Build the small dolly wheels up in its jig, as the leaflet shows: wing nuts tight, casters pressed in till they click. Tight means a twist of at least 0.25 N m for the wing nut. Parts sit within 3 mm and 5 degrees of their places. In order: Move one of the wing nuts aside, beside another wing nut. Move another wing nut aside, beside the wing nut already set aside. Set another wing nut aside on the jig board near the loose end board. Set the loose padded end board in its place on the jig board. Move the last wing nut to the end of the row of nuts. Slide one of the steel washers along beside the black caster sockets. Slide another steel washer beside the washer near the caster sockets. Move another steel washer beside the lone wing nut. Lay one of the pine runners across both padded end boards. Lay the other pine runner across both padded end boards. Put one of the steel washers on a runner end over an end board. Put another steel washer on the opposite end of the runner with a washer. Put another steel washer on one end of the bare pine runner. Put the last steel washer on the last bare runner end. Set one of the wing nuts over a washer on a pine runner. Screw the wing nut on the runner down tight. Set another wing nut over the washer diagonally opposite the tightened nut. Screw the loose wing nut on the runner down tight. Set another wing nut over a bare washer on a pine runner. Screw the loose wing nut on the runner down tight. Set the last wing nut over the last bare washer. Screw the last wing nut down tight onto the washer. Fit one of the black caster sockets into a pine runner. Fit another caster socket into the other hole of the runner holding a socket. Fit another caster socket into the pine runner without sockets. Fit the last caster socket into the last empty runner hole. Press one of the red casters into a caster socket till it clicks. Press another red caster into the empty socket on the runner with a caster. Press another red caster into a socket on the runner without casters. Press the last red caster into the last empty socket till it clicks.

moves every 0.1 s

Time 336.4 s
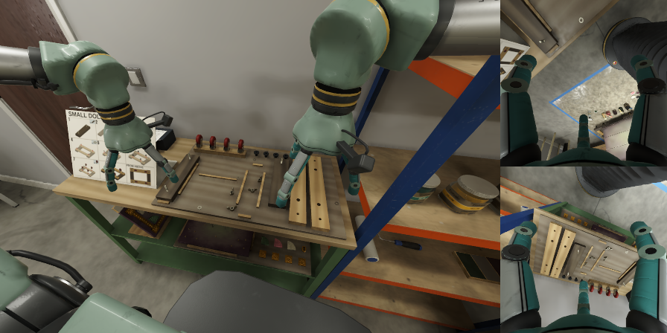C542 R532569310500600500405500533142t500418647i571541647m429541647e595508277 L435586334500600500595500467142t500582647i571459647m429459647e385511287 E519542

R501499498 L501498498
B502503504
B506511514
B513521528
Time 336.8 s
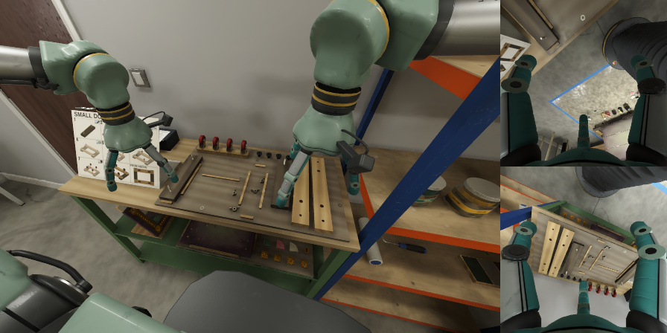C542 R532569310499600500405499533142t500418647i571541647m429541647e594508277 L435585334500600500595500467142t500582647i571459647m429459647e385511289 E519542

B519532542
B524542554
L494503504 B527551564
B530556571
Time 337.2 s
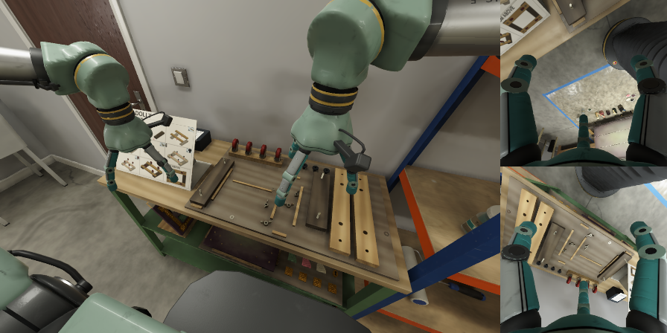C542 R531569311500600499405500533142t500418647i571541647m429541647e596508273 L435586334500600500595500467142t500582647i571459647m429459647e388511287 E519542

B532559575
L499497495 B532559576
B530558574
B528554569
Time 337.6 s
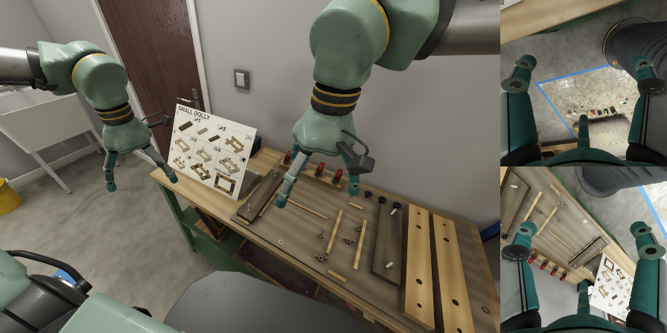C542 R532569309500600500405500533142t500418647i571541647m429541647e598507271 L435586333500600500595500467142t500582647i571459647m429459647e388511286 E519542

B526548561
B522539551
B517529539
B511519525
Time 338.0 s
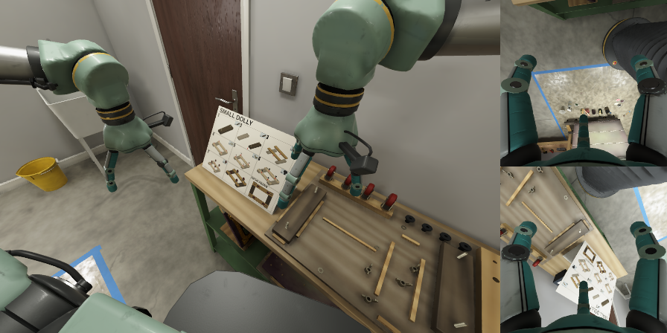C543 R533569309501600499405501533142t500418647i571541647m429541647e598507273 L437586333501600500595499467142t500582647i571459647m429459647e388511285 E519542

B505508511
hold
hold
hold
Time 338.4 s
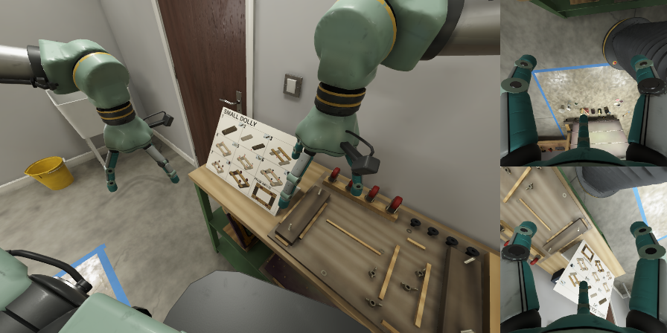C542 R533569310500600500405500533142t500418647i571541647m429541647e595507277 L436585334500600500594500467142t500582647i571459647m429459647e385511287 E519542

R497500502
hold
hold
hold
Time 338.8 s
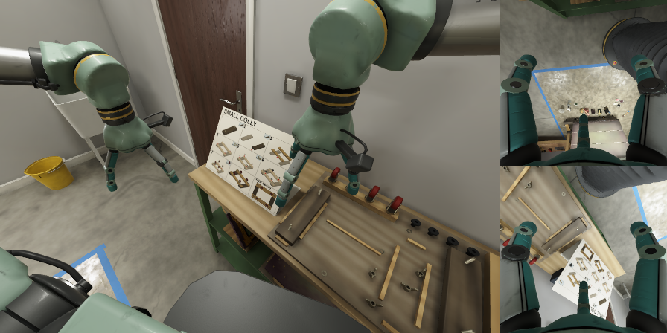C542 R532569310500600499405500533142t500418647i571541647m429541647e595508277 L435586334500600500595500467142t500582647i571459647m429459647e386511286 E519542

hold
hold
hold
hold
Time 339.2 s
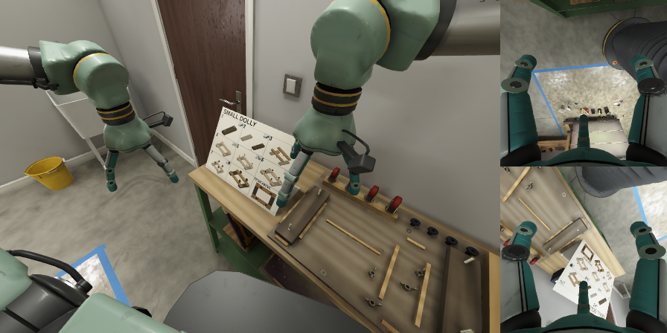C542 R532569310500600500405500533142t500418647i571541647m429541647e594508277 L436586334500600500594500467142t500582647i571459647m429459647e385511287 E519542

E498500
E484503
E456507
E421513
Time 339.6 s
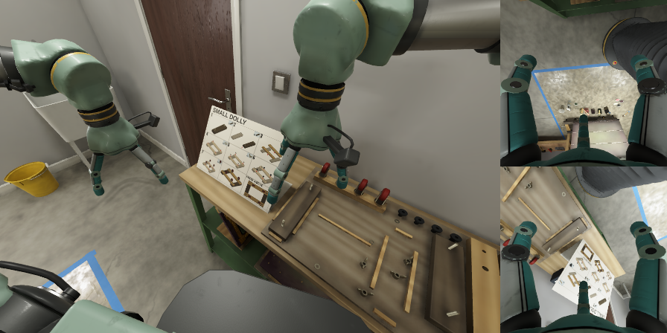C543 R527569312500600500404500527142t500418647i571541647m429541647e592507282 L430586330500600500596500473142t500582647i571459647m429459647e382511280 E516542

E389518
E365523
E354525
E356524
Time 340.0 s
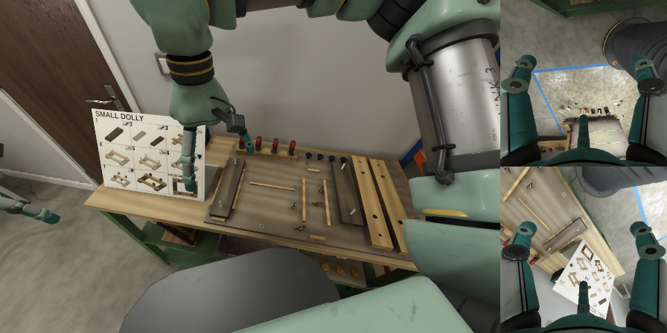C548 R476566312500600500405500470142t500418647i571541647m429541647e546505323 L384583274500600500595500530142t500582647i571459647m429459647e372508206 E482548

E372521
E401516
E438510
hold
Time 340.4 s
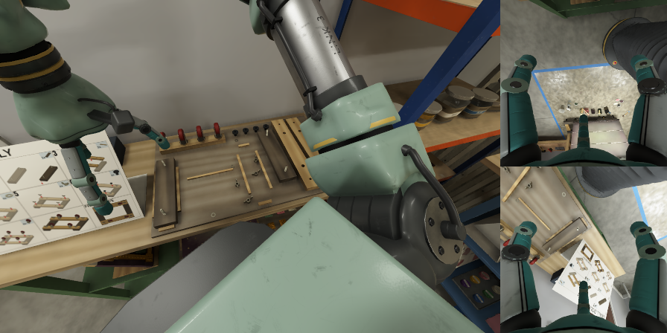C552 R444565295500600500424500435142t500418647i571541647m429541647e504504333 L375582224500600500576500565142t500582647i571459647m429459647e391507157 E459552

hold
hold
R502499500
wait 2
R511507504500503500500t500503500i497498500m503499500
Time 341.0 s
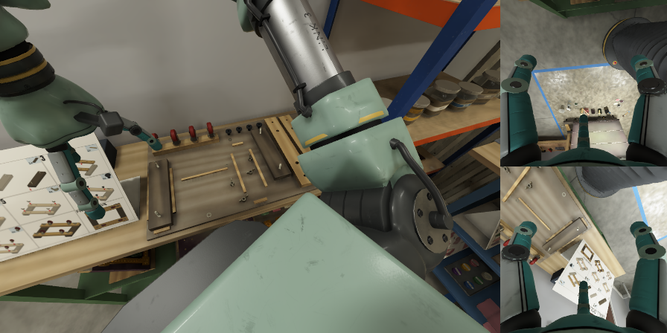C552 R443565294500600500426500433142t500418647i571541647m429541647e501503333 L375582221500600500574500567142t500582647i571459647m429459647e392507154 E458552

R521516510500506500500t500512500i490494500m510494500
R536529518500510500500i490494500m510494500
R546538523500513500500t500510499i491495499m509495499
R553546526500516500500t500507499i491495499m509495499
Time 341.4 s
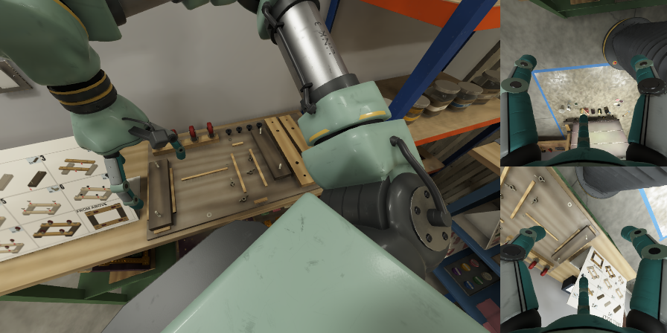C552 R453574299500600500419500441122t500431647i560534647m440535647e510509341 L375582221500600500574500567142t500582647i571459647m429459647e392507154 E458552

R555548526500517500500t500505500i490495500m510494500
R550546524500516500500t500505500i489494500m510494500
R545542521500513500500t500506500i489494500m511494500e538542526
R541541519500512500500t500508500i490494500m510494500e536568529
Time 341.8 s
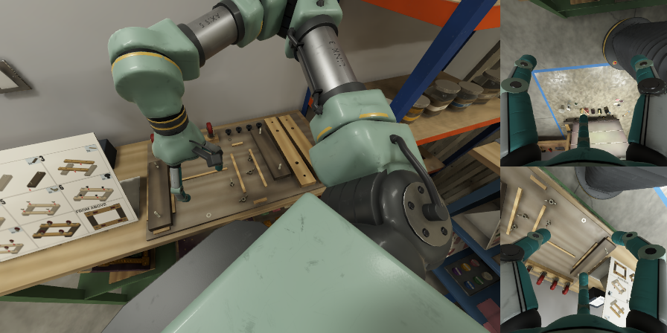C552 R471592308500600500409500459096t500439646i546527646m454527646e524521351 L375582221500600500574500567142t500582647i571459647m429459647e392507154 E458552

R544547521500513500500t500509500i490494500m510494500e541588527
R547554524500515500500t500509500i490494500m510494500e551592520
R548559525500515500500t500509500i490494500m510494500e557579509 Le499499503
R546561522501514500500t500508500i490494500m510494500e559565500
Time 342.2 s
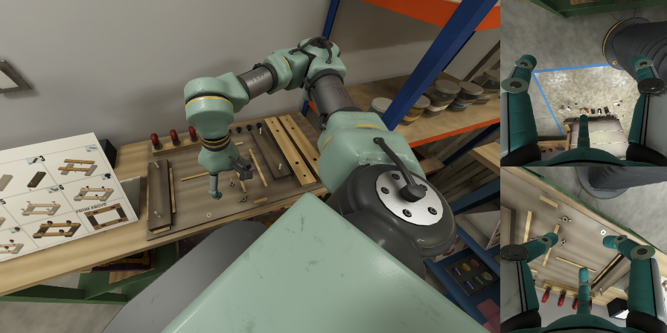C552 R487611316500600499403499475070t500450646i534520647m465520647e541550358 L375582221500600500574500567142t500582647i571459647m429459647e392507153 E458552

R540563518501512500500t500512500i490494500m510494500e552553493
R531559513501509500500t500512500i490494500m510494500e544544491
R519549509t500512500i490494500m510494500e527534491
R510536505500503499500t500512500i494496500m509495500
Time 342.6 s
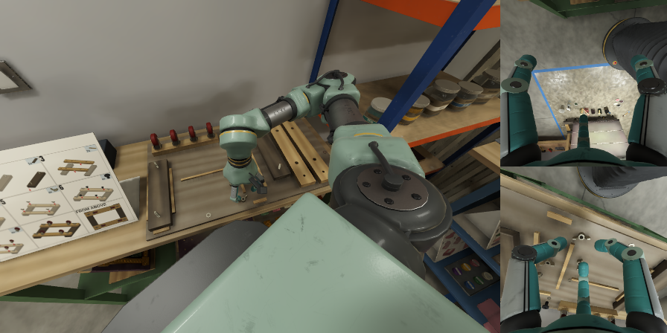C552 R497631321500600500401500485043t500465647i523513647m477513647e557567356 L375582221500600500574500567142t500582647i571459647m429459647e392507154 E458552

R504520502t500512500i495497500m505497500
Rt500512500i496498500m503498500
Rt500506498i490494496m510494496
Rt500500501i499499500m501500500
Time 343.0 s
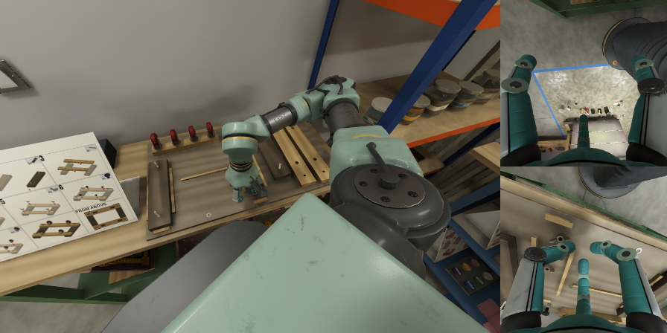C552 R497635322501600500401501486026t500477646i517510646m483510646e559570355 L375582221500600500574500567142t500582647i571459647m429459647e392507154 E458552

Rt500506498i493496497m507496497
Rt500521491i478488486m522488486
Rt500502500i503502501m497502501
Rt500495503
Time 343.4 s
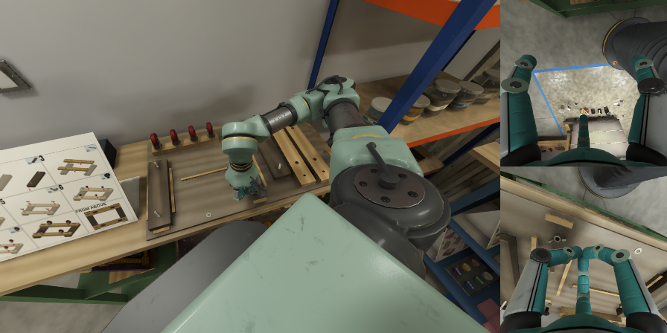C552 R497634322501600500401500486007t500486643i509505642m491505642e559570355 L375582221500600500574500567142t500582647i571459647m429459647e392507154 E458552

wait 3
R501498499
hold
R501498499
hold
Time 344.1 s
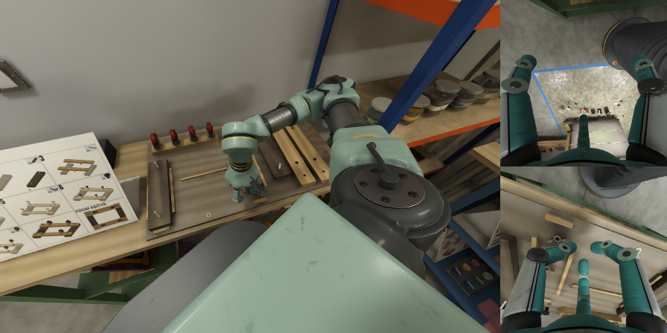C552 R497634322501600500401500486026t500479647i518510646m482510646e559570355 L375582221500600500574500567142t500582647i571459647m429459647e392507154 E458552

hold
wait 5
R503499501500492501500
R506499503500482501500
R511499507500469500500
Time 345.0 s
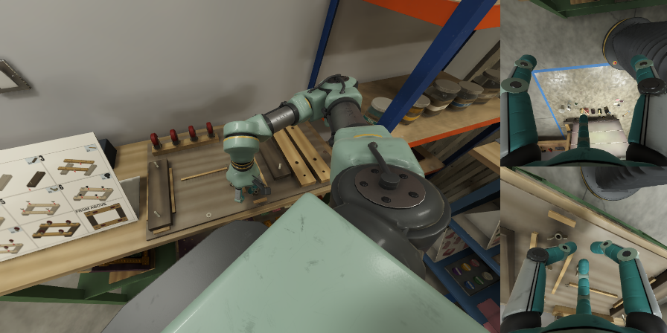C552 R498634322500600500404500474026t500479647i518510646m482510646e560569355 L375582221500600500574500567142t500582647i571459647m429459647e392507154 E458552

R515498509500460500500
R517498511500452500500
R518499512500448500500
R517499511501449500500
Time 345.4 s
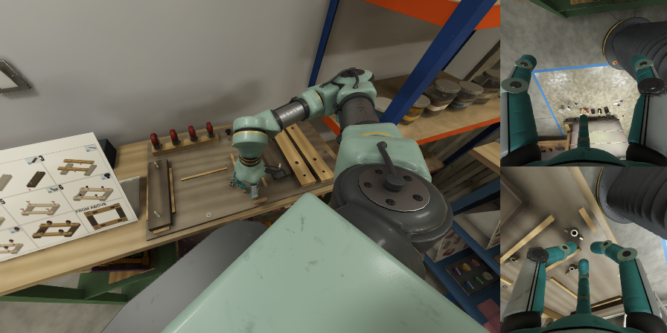C552 R504634326500600500433500425026t500479647i518510646m482510646e567565353 L375581221500600500574500567142t500582647i571459647m429459647e392507154 E458552

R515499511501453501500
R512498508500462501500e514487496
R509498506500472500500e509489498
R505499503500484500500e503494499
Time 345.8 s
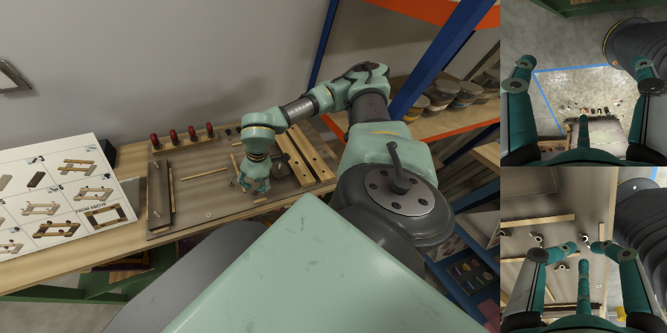C552 R507634329499600500469500405026t500479647i518510646m482510646e573561352 L375582221500600500574500567142t500582647i571459647m429459647e392507154 E458552

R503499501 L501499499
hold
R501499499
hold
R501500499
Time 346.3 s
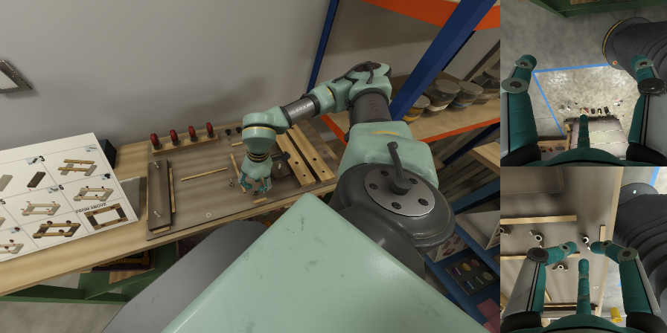C552 R508634329499600500475500403026t500479647i518510646m482510646e573560352 L375582221500600500574500567142t500582647i571459647m429459647e392507154 E458552

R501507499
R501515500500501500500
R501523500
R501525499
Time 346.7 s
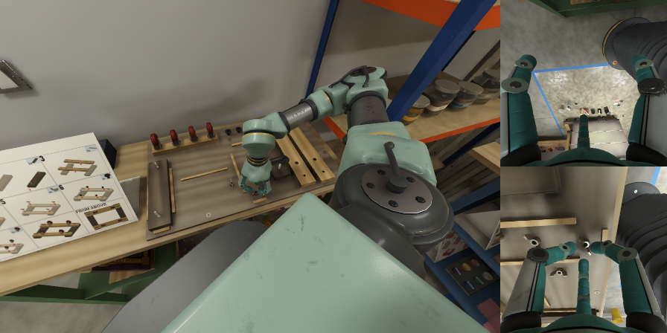C552 R508640330500600500474500403026t500479647i518510646m482510646e573563352 L375582221500600500574500567142t500582647i571459647m429459647e392507154 E458552

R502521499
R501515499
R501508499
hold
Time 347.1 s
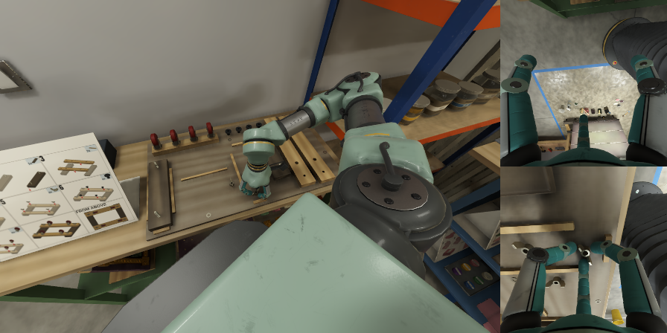C552 R508645329500600500474500403026t500479647i518510646m482510646e572566351 L375582221500600500574500567142t500582647i571459647m429459647e392507154 E458552

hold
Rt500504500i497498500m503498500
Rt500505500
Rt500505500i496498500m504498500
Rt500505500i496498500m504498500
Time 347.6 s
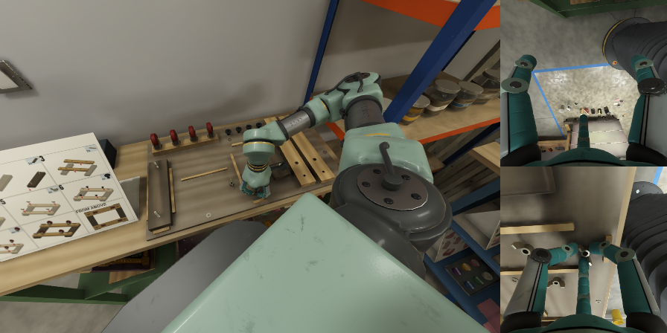C552 R508645329500600500474500403019t500483647i516509646m485509646e572566351 L375582221500600500574500567142t500582647i571459647m429459647e392507154 E458552

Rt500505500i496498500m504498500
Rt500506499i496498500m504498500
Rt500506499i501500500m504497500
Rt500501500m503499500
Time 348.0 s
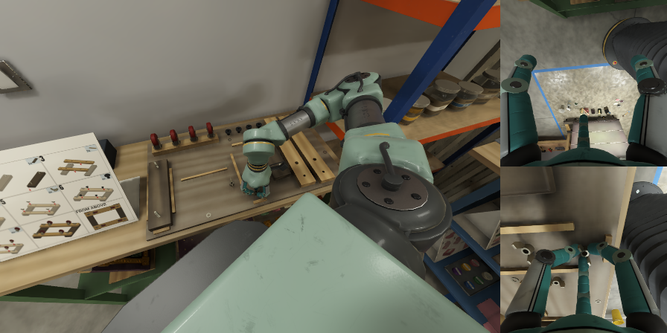C552 R508645329500600500474500403013t500487647i514508647m487507647e572566351 L375582221500600500574500567142t500582647i571459647m429459647e392507154 E458552

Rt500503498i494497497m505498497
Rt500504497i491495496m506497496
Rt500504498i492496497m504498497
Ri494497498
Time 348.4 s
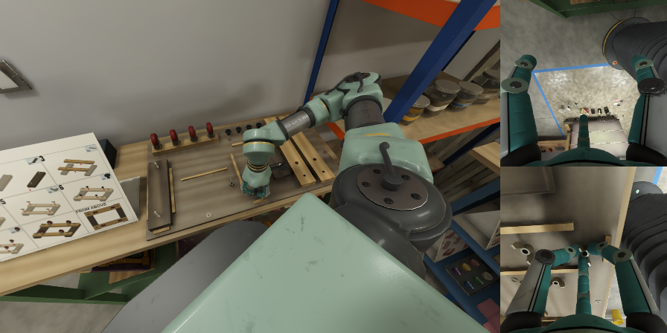C552 R508645329500600500474500403012t500488646i513507646m488507646e572566351 L375582221500600500574500567142t500582647i571459647m429459647e392507154 E458552

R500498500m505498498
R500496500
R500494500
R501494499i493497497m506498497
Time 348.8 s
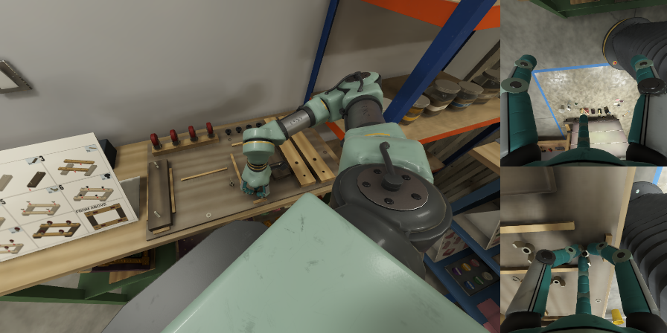C552 R508645329500600500474500403012t500488647i513507647m487507647e572566351 L375582221500600500574500567142t500582647i571459647m429459647e392507154 E458552

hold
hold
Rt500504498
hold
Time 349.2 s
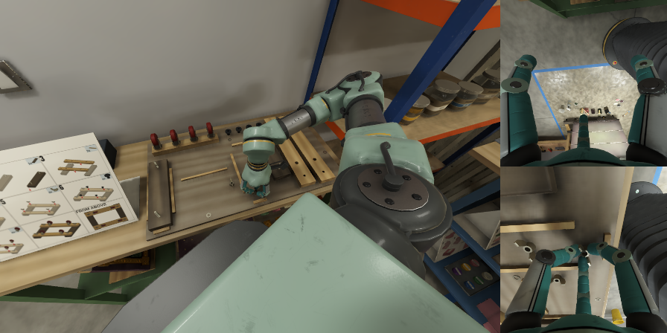C552 R508644329499600500474500403012t500488646i513508647m488507646e572565351 L375582221500600500574500567142t500582647i571459647m429459647e392507154 E458552

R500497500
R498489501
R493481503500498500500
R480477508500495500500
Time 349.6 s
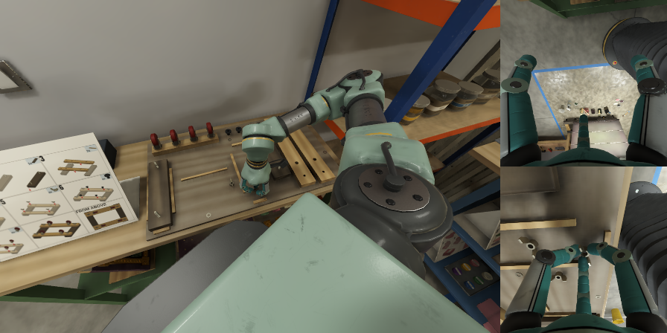C552 R507641330499600500474500403012t500488646i513508647m488507646e572564352 L375582221500600500574500567142t500582647i571459647m429459647e392507154 E458552

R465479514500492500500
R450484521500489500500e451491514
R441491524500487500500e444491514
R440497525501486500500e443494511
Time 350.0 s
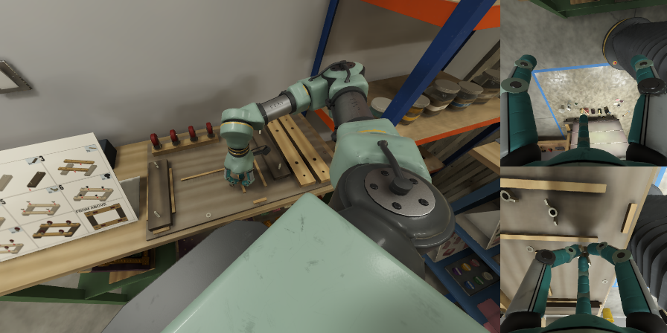C552 R492636336500600500486500401012t500488646i513508647m488507646e558561356 L375582221500600500574500567142t500582647i571459647m429459647e392507154 E458552

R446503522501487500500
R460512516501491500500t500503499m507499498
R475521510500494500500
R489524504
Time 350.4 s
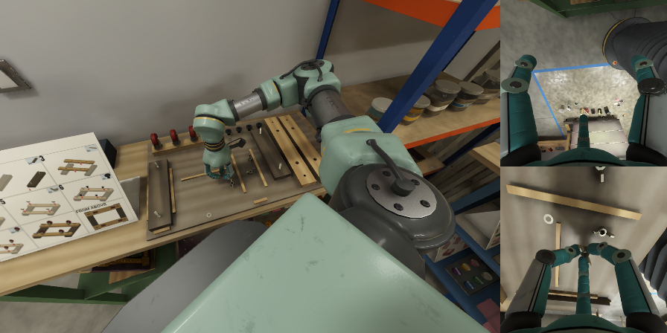C552 R477639343501600500498500400012t500488646i513508647m488507647e543562358 L375582221500600500574500567142t500582647i571459647m429459647e392507153 E458552

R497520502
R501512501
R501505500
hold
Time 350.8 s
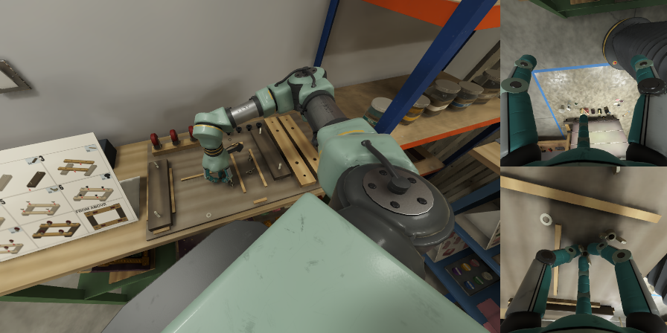C552 R475645344500600500500500400012t500488647i513508647m488507647e541566357 L375582220500600500574500567142t500582647i571459647m429459647e392507153 E458552

hold
hold
Rt500502499i494498498m505499498
Rt500501499i498499499m502500499
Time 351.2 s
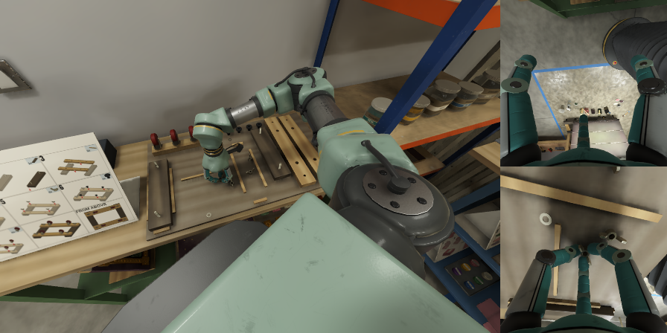C552 R475645343500600500500500400012t500488647i514508647m488507647e541566357 L375582221500600500574500567142t500582647i571459647m429459647e392507154 E458552

Rt500499500i501500500m499500500
Rt500498500i502501500m498501500
Rt500496500i503502500m497502500
Rt500495500i503502500m496503500
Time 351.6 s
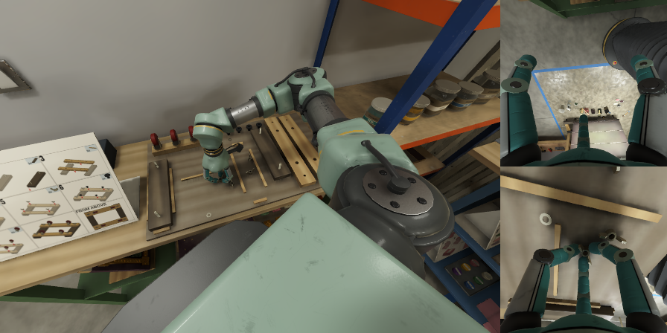C552 R475645343500600500500500400016t500486647i516509647m486508647e541566357 L375582221500600500574500567142t500582647i571459647m429459647e392507154 E458552

Rt500493500i504502499m496503500
Rt500495500i502501499
Rm498501500
hold
R502497500
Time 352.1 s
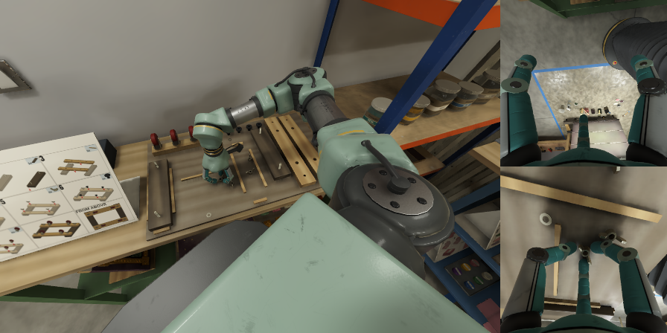C552 R475645344500600500500500400026t500479647i519510646m482511647e541566357 L375582221500600500574500567142t500582647i571459647m429459647e392507154 E458552

R503486500
R507473501500502501500
R521466505500509501500
R539468511500517500500
